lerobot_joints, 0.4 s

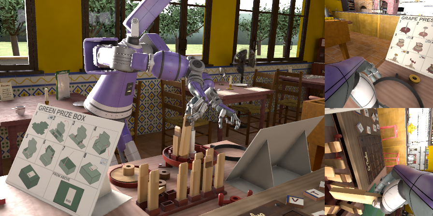R joints 114 36 -100 82 44 -94 39, 603 -312 319, -19 -68 -71, 98 -17 -10, 2, tips 15 37 124, 24 53 125, 6 54 125, -10 36 60. L joints 66 74 -80 106 13 -28 121, 502 298 133, 29 -50 -82, -87 -50 0, 68, tips 15 -5 125, 24 -88 125, 6 -88 125, -10 -41 65. Torso joints 476. Base. Camera 1192 -1328 616, -56 80 -22, 82 58 3
{"right_j1.pos": 113.7, "right_j2.pos": 36.4, "right_j3.pos": -100.3, "right_j4.pos": 82.2, "right_j5.pos": 44.0, "right_j6.pos": -93.8, "right_j7.pos": 39.4, "right_grip.pos": 2, "right_thumb_x.pos": 15.3, "right_thumb_y.pos": 36.6, "right_thumb_z.pos": 123.9, "right_index_x.pos": 24.4, "right_index_y.pos": 53.5, "right_index_z.pos": 124.9, "right_middle_x.pos": 6.4, "right_middle_y.pos": 53.9, "right_middle_z.pos": 124.7, "right_ring_x.pos": -9.7, "right_ring_y.pos": 36.2, "right_ring_z.pos": 59.9, "left_j1.pos": 66.0, "left_j2.pos": 73.7, "left_j3.pos": -80.4, "left_j4.pos": 106.3, "left_j5.pos": 13.5, "left_j6.pos": -27.6, "left_j7.pos": 120.6, "left_grip.pos": 71, "left_thumb_x.pos": 14.7, "left_thumb_y.pos": -5.0, "left_thumb_z.pos": 124.6, "left_index_x.pos": 24.0, "left_index_y.pos": -88.3, "left_index_z.pos": 125.5, "left_middle_x.pos": 6.0, "left_middle_y.pos": -88.3, "left_middle_z.pos": 125.3, "left_ring_x.pos": -10.0, "left_ring_y.pos": -40.7, "left_ring_z.pos": 65.4, "t1.pos": 476.1, "forward.pos": 0.0, "left.pos": 0.0, "turn_left.pos": 0.0}

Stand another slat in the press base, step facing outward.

{"right_j1.pos": 112.1, "right_j2.pos": 28.5, "right_j3.pos": -101.9, "right_j4.pos": 89.8, "right_j5.pos": 42.6, "right_j6.pos": -98.6, "right_j7.pos": 49.0, "right_grip.pos": 0, "right_thumb_x.pos": 21.0, "right_thumb_y.pos": 75.9, "right_thumb_z.pos": 101.1, "right_index_x.pos": 19.4, "right_index_y.pos": 34.1, "right_index_z.pos": 114.7, "right_middle_x.pos": 4.5, "right_middle_y.pos": 35.5, "right_middle_z.pos": 113.3, "right_ring_x.pos": -9.7, "right_ring_y.pos": 36.2, "right_ring_z.pos": 59.8, "left_j1.pos": 66.2, "left_j2.pos": 73.9, "left_j3.pos": -80.4, "left_j4.pos": 106.5, "left_j5.pos": 13.7, "left_j6.pos": -27.7, "left_j7.pos": 120.5, "left_grip.pos": 71, "left_thumb_x.pos": 14.8, "left_thumb_y.pos": -4.6, "left_thumb_z.pos": 124.6, "left_index_x.pos": 24.0, "left_index_y.pos": -88.4, "left_index_z.pos": 125.5, "left_middle_x.pos": 6.0, "left_middle_y.pos": -88.8, "left_middle_z.pos": 125.3, "left_ring_x.pos": -10.0, "left_ring_y.pos": -40.8, "left_ring_z.pos": 65.1, "t1.pos": 475.0, "forward.pos": 0.0, "left.pos": 0.0, "turn_left.pos": 0.0}
